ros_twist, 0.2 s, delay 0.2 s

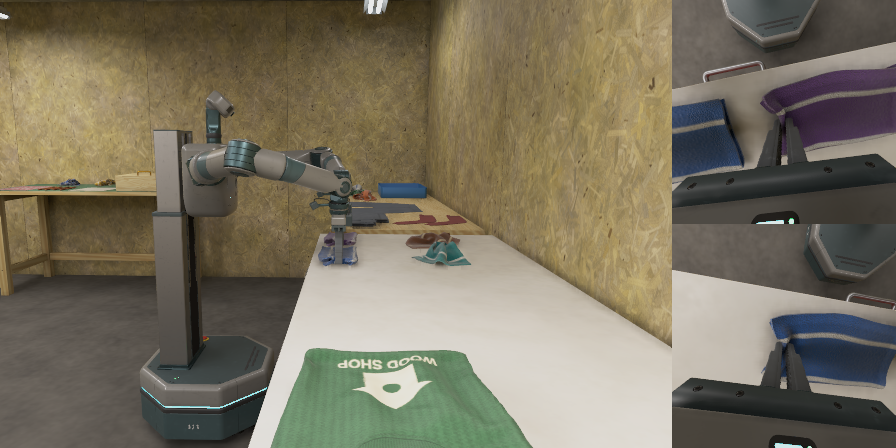R 581 -428 817, 0 9 -100, 1 100 9, 9. L 587 -108 818, 0 9 -100, 8 99 9, 9. Base. Camera 586 -2058 1206, -1 99 -16, 100 1 0

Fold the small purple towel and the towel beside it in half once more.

right_twist: {linear: {x: 0.001, y: 0.018, z: 0.045}, angular: {x: -0.17, y: -0.01, z: 0.00}}
right_gripper: {position: 0.007}
left_twist: {linear: {x: 0.003, y: 0.016, z: 0.045}, angular: {x: -0.14, y: 0.01, z: 0.00}}
left_gripper: {position: 0.007}
cmd_vel: {linear: {x: 0.000, y: 0.000}, angular: {z: 0.00}}
